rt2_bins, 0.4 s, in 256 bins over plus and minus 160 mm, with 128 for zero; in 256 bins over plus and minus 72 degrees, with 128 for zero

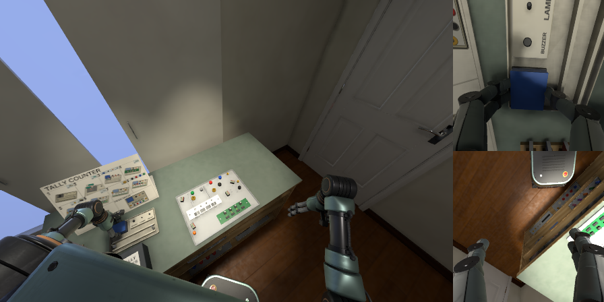R 452 -258 1014, 0 0 -100, 0 100 0, 126, tips 0 -75 146, 12 74 147, -12 74 147. L 249 636 813, 0 1 -100, -74 -67 -1, 49, tips 0 33 145, 12 -34 146, -12 -34 146. Base. Head 14 46. Camera 132 23 1664, 68 16 -72, 23 -97 0

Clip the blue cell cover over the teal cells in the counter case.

0 128 128 128 128 128 128 0 128 128 128 128 128 128 128 128 128 128 128 125 128 128 128 149 128 156 138 128 105 134 128 105 134 128 128 128 128 128
